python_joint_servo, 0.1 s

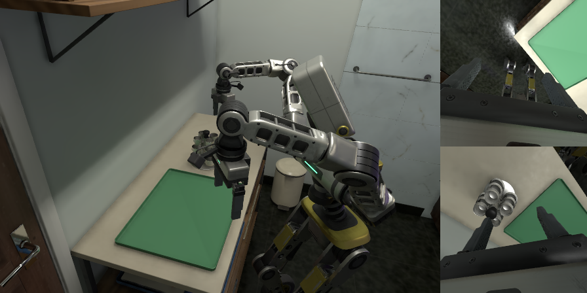R joints 23 137 -23 104 -47 86 154, 272 -477 288, 1 -1 -100, -34 94 -1, 80. L joints 142 14 -133 51 -37 105 -155, 495 176 402, 0 0 -100, 0 -100 0, 110. Torso joints 383. Base. Camera 706 674 869, -30 -80 -52, -94 33 5
right.servo_j([0.394, 2.386, -0.394, 1.819, -0.828, 1.507, 2.688])
right.gripper.move(0.080)
left.servo_j([2.478, 0.242, -2.321, 0.889, -0.643, 1.838, -2.713])
left.gripper.move(0.110)
torso.move(0.383)
base.move(0.000, 0.000, 0.000)

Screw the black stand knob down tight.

right.servo_j([0.527, 2.384, -0.396, 1.949, -0.838, 1.557, 2.784])
left.servo_j([2.477, 0.241, -2.321, 0.888, -0.643, 1.837, -2.713])
